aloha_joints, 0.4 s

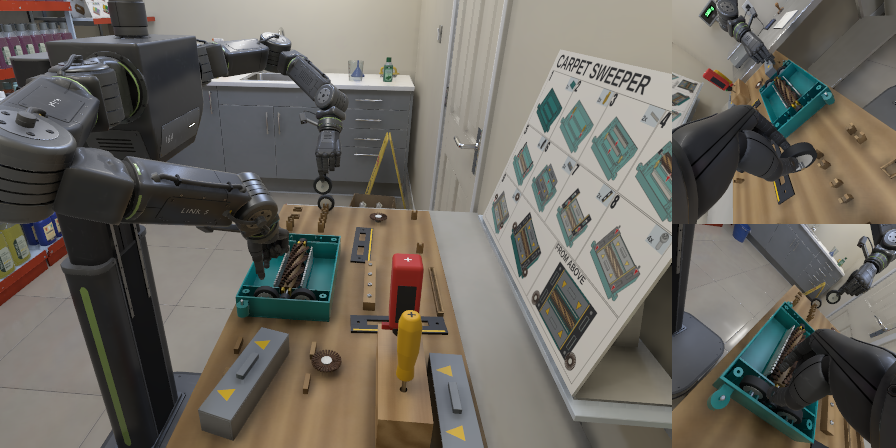R joints 91 75 -119 127 104 -40 -54, 338 -201 110, 0 -1 -100, 1 100 -1, 13, tips 13 21 104, 12 58 106, 5 36 62, -8 34 55, -17 33 50. L joints 100 66 -118 117 116 -45 -56, 404 187 154, 0 0 -100, 0 100 0, 3, tips 13 -28 104, 13 -51 105, 6 -37 55, -8 -34 50, -18 -34 45. Torso joints 818. Base. Camera 531 -886 548, -8 89 -44, 100 9 1
[1.737, 1.144, -2.063, 2.041, 2.027, -0.784, -0.980, 0.04, 0.013, -0.028, 0.104, 0.013, -0.051, 0.105, 0.006, -0.037, 0.055, -0.008, -0.034, 0.050, -0.018, -0.034, 0.045, 1.589, 1.312, -2.080, 2.215, 1.807, -0.703, -0.937, 0.16, 0.013, 0.021, 0.104, 0.012, 0.058, 0.106, 0.005, 0.036, 0.062, -0.008, 0.034, 0.055, -0.017, 0.033, 0.050, 0.818, 0.000, 0.000, 0.000]

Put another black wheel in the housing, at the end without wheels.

[1.704, 0.818, -2.115, 2.021, 1.870, -0.553, -0.658, 0.00, 0.013, -0.035, 0.102, 0.014, -0.045, 0.103, 0.006, -0.037, 0.054, -0.009, -0.035, 0.049, -0.018, -0.034, 0.044, 1.603, 1.310, -2.098, 2.216, 1.808, -0.696, -0.938, 0.16, 0.013, 0.021, 0.104, 0.012, 0.058, 0.105, 0.005, 0.036, 0.062, -0.008, 0.034, 0.055, -0.017, 0.033, 0.050, 0.819, 0.000, 0.000, 0.000]
